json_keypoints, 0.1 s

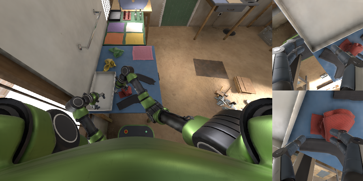R 460 134 841, -5 7 -100, 60 -79 -9, 60, tips 0 -39 145, 12 38 146, -12 38 146. L 342 286 882, 13 -8 -99, 84 -51 15, 66, tips 0 42 146, 12 -41 147, -12 -41 147. Base. Head 0 63. Camera 95 2 1575, 45 0 -89, 0 -100 0
{"right": {"points": [466.0, 125.1, 960.6, 435.5, 165.1, 844.6, 483.5, 102.1, 837.5], "thumb": [0.0, -38.7, 145.4], "index": [11.5, 37.7, 146.5], "middle": [-11.5, 38.1, 146.3]}, "left": {"points": [326.4, 294.7, 1000.2, 378.8, 263.5, 888.2, 306.0, 307.8, 875.0], "thumb": [0.0, 42.0, 145.5], "index": [11.5, -41.4, 146.7], "middle": [-11.5, -41.4, 146.6]}, "base": [0.0, 0.0, 0.000], "head": [0.001, 1.101]}

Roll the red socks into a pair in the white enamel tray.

{"right": {"points": [476.8, 105.2, 959.4, 444.3, 150.7, 845.7, 491.5, 85.3, 835.2], "thumb": [0.0, -39.4, 145.4], "index": [11.5, 38.1, 146.4], "middle": [-11.5, 39.1, 146.2]}, "left": {"points": [326.4, 294.5, 1000.2, 378.8, 263.4, 888.2, 306.1, 307.6, 875.0], "thumb": [0.0, 42.3, 145.5], "index": [11.5, -40.5, 146.7], "middle": [-11.5, -40.5, 146.6]}, "base": [0.1, 0.1, 0.000], "head": [0.003, 1.100]}
